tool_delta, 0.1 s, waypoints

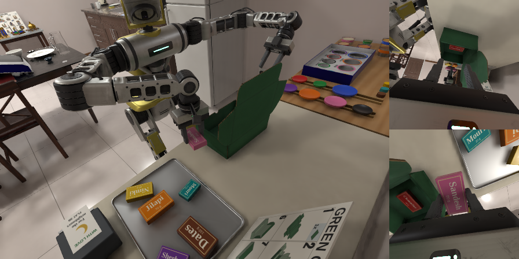R -51 475 532, 0 100 0, -88 0 -48, 51. L 281 386 855, -54 71 -46, 65 0 -76, 50. Base. Camera 604, -6 64 77, 99 10 0

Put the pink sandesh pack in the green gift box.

R481410500500501484495 L500500500 B500500500
